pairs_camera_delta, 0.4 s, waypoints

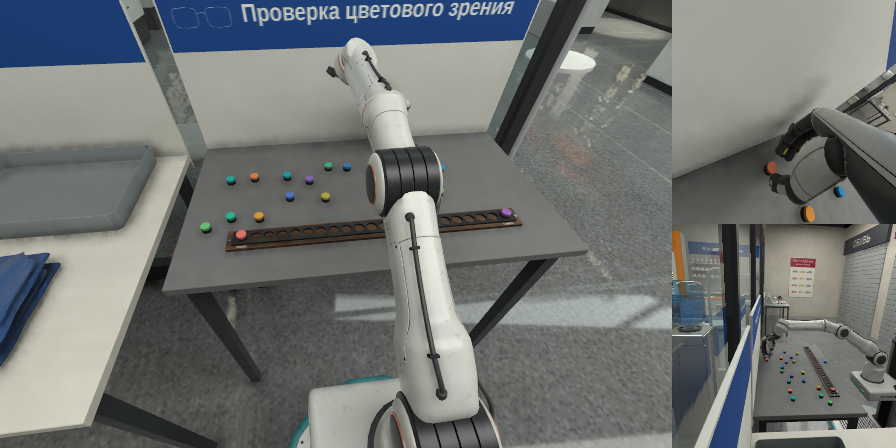R 145 -294 962, 4 66 75, 76 -50 41, 34, tips 22 39 177, 34 94 178, 9 95 178, -14 57 94, -31 55 85. Base. Camera 564, 0 -68 -74

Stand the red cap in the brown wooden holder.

position x=+0 y=+3 z=+10 rotation rx=+0.2 ry=+0.0 rz=+0.0 grip=+1 thumb thumb_x=+0 thumb_y=+0 thumb_z=+0 index index_x=+0 index_y=+0 index_z=-1 middle middle_x=+0 middle_y=+0 middle_z=+0 ring ring_x=+0 ring_y=+0 ring_z=+0 little little_x=+0 little_y=+0 little_z=+0 | base forward=+0 left=+0 turn_left=+0.0
